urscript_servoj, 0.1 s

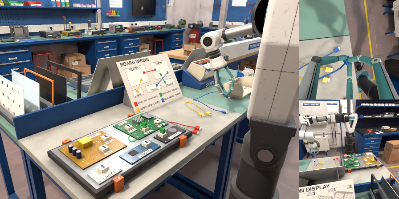R joints 89 106 -108 96 -98 95 46, 162 -618 972, -41 -3 -91, -53 82 21, 6, tips 0 -13 198, 1 0 194, -12 9 199. Torso joints 482. Base. Camera 58 574 1377, 39 -85 -37, -91 -42 2
servoj([1.5583, 1.8494, -1.8833, 1.6808, -1.7083, 1.6534, 0.8096])
rq_move(246)
set_thumb([0.000, -0.013, 0.198])
set_index([0.001, 0.000, 0.194])
set_middle([-0.012, 0.009, 0.199])
set_torso([0.482])
set_base([0.000, 0.000, 0.0000])

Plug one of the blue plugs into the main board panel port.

servoj([1.6335, 2.0759, -1.7143, 1.8096, -1.6959, 1.6591, 0.6534])
rq_move(226)
set_thumb([0.000, 0.011, 0.188])
set_index([-0.015, -0.009, 0.186])
set_middle([0.016, -0.017, 0.182])
set_base([0.000, 0.000, -0.0001])
